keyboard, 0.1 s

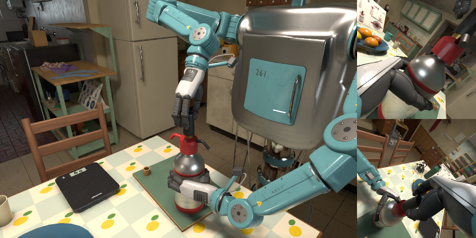R 24 275 582, 0 100 1, -56 1 -83, 41, tips 15 19 124, 24 74 125, 6 75 125. L 21 461 589, -13 17 98, 99 0 13, 88, tips 15 6 124, 21 -98 125, 4 -97 126. Base. Camera 594, -1 42 91, 100 2 0

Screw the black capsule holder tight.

R> q9 L> x15
